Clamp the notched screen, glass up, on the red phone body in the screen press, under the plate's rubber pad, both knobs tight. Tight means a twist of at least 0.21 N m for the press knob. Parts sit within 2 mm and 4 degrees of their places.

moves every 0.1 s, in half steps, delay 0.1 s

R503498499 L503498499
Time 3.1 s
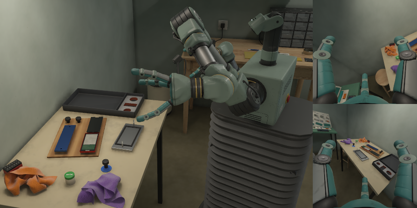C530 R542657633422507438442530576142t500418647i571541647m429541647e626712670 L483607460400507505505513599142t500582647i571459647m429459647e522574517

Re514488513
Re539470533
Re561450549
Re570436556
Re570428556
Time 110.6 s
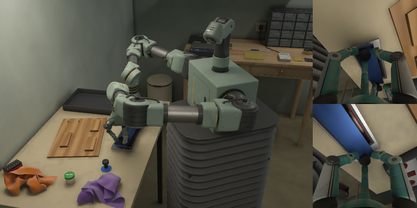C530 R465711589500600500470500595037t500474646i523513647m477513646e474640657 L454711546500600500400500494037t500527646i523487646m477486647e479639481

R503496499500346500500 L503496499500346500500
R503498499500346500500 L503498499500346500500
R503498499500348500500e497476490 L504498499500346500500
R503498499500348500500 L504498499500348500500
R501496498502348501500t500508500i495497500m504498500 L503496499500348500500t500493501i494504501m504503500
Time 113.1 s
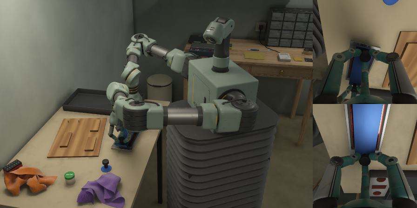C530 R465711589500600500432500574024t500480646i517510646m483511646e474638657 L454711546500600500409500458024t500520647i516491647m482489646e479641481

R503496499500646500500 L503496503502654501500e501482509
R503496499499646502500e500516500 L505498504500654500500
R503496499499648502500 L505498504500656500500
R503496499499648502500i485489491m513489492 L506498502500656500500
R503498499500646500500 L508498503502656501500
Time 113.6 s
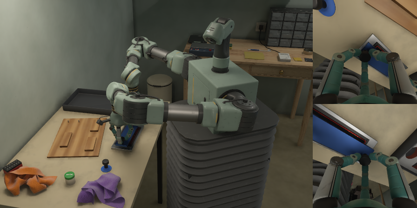C530 R465711589500600500532500595024t500481646i517510646m483511646e475642658 L454711546500600500423500564024t500520647i516491647m482489646e480636482

R503498499500646500500 L508498503502654501500
R503496499500646500500 L508498503500654500500
R503496499500648500500e498514499 L508498501500654500500
R503496499500646500500t500513494i485489491m512489493 L508498501500654500500
R503496499500646500500 L508498501500654500500
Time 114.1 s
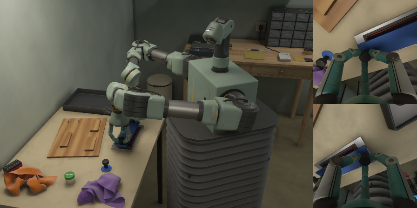C530 R465712590500600500599500517023t500481646i517510646m483511646e475647658 L454712546499600500524500597024t500519647i516491647m482489646e480632483

R503498499502646501500 L506498500500656500500
R503498499502648501500 L507498498500656500500t500486494i484511490m515512491
R503498499500648500500 L507498498500656500500
R503496499499622502500t500507497i493494496m506494497e501514498 L507498498500654500500
R503496499499576502500t500501500i499500500m500500501 L505498498497652501500
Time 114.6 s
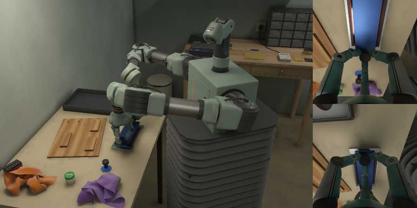C530 R465712590500600500562500422024t500480646i517510646m483510646e475651658 L454712546500600501598500520024t500519647i516491647m481489646e481629484

R503498499500510500500t500499500i501501500m499501500 L505498498499626502500t500493497i492506496m508506496
R503498499500444500500t500497500i502501500m497501500 L505498498500580500500t500499500i500500501m501500500
R503498499501396498500t500496499i503502499m497501499 L503498497500510500500t500502500i502499500m499499500
R503498499500372500500t500495500i504502500m495502500 L503498497500438500500t500503500i503499500m498499500
R503496499500366500500t500496500e496478499 L503498499500384500500t500504499i503499499m498499499e496516499
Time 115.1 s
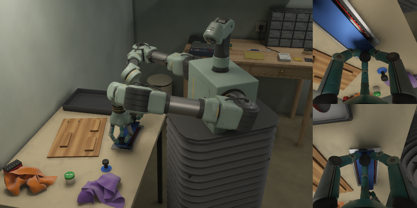C530 R465712590500600500574500433031t500476646i520512646m480512646e475651658 L455711546500600501592501460028t500521647i518489647m480488647e481627485

R503496499500364500500m498501500 L503498499501358498500t500506500i506497500m495498500
R503496499502364501500m499500500 L503496499501348498500t500504500i505497500m497498500
R503498499502364501500 L503498499501346498500m499499500
R503498499500364500500 L503498499500346500500i501499500
R503498499500362500500 L503498499500348500500
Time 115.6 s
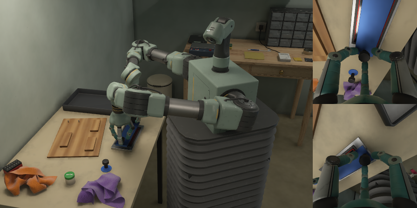C530 R465712589500600500594500535037t500473647i523513647m477513646e475646658 L455712546500600500574499567039t500527647i524486647m476486646e480630484

R503496499500362500500 L503496499500348500500
R503496499500362500500e499478497 L504496499500346500500
R503496499500364500500 L503498499500346500500
R503498499500364500500 L503498499500346500500
R503498499500364500500t500505500i496497500m506497501 L503498499500348500500e498524495
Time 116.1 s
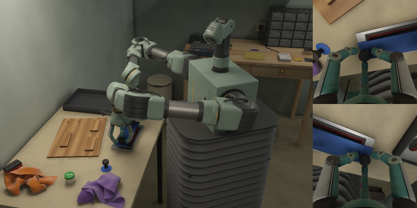C530 R465712589500600500531500595037t500473647i523513647m477513646e475643658 L455712546500600500483500599038t500527647i523486647m476486646e480632483

R503496499502364501500m508495501 L503498499500348500500
R503496499502388501500t500505500i495497500m504498500 L503498499500346500500
R503496499500430500500t500505500i495498500m505497500 L503496499500346500500
Rt500505500i498499500m501500499 L503496499500346500500
Rt500503498i495496497m508497497 L503498499500348500500
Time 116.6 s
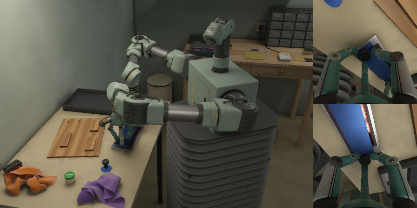C530 R465711589500600500454500589026t500479647i518511647m481510648e475640657 L454711546500600500404500528038t500527647i523486647m476486646e480637482

Rt500507496i490493494m513494493 L503498499500346500500e498538493
Rt500511495i485490492m518491491 L503498499500346500500
Rt500511495i486491492 L503498499500346500500
Rm516493492 L504498499500348500500
L503498499500348500500
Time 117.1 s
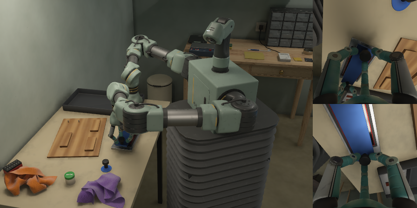C530 R465712590500600500453500588024t500480646i517510646m483509646e475640658 L454712546500600500433500425038t500527647i523486647m476486646e479643480

L503498499502348501500
L503498499502346501500t500495500i495503500m507504500
L503498499502346501500m509505500
L503496499501374498500t500495500i495503500m504502500
L503498497501422498500t500495500i495503500
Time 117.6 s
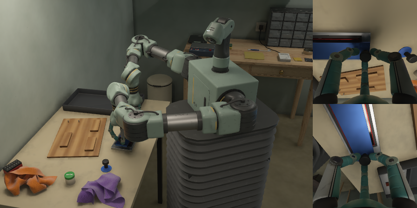C530 R465712590500600500453500588024t500480646i517510646m483509646e475640658 L454712546499600500538501407029t500523647i520488647m482488647e479650480

Lt500497499i496502498m504504498
L504498499500490500500t500493497i491505495m510508495
Lt500491495i489507493m514510493
Li489507494
L504496499500508500500t500491496m514509493
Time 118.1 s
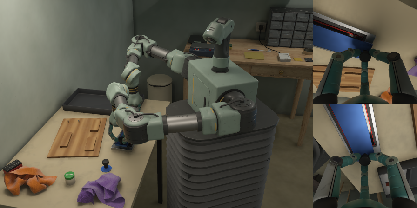C530 R465712590500600500453500588024t500480646i517510646m482509646e475640658 L454712546500600500559500419025t500521646i517490646m482489646e480653480

L504496499500544500500t500489496i487507494m515510492
L504496499500586500500t500488495i486508493m517511491
L504496499499618502500
L503496499499632502500
Ri487491493m517494492 L503496499502634501500t500489495i489507494m517509492
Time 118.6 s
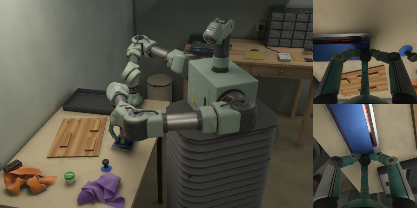C530 R465712590500600500453500588024t500480646i517510646m482509646e475640658 L454712546500600500514500401024t500521646i516490646m482490646e479650480

L503496499500634500500t500491496i490506495m515507493
L503496499500634500500t500489495i489507494m516508492
L503496499499634502500t500487494i487508493m518509491
L503496499500636500500
L503496499500636500500m517509491
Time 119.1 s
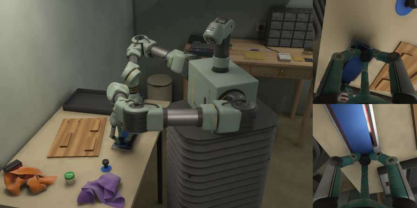C530 R465712590500600500453500588024t500480646i518510646m483509646e475640658 L455712546500600500426500433024t500521646i516491646m483490646e479643480

L502496501500636500500i486507493
L504496501502634501500
L504496501502634501500
L504496501502634501500
Rt500511495i486490492m517493492 L504496501499634502500
